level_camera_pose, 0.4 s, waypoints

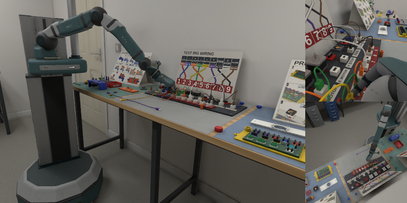R 130 247 1104, 41 79 46, 69 7 -72, 2, tips 16 36 124, 16 60 126, 7 45 63. Base. Camera 297, 1 27 96, 100 -3 0
R533562526541579546569507428002t500500500i500500500m500500500 B500500500

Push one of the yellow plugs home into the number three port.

R532565526541579547569508428000t503532484i507466482m499500500
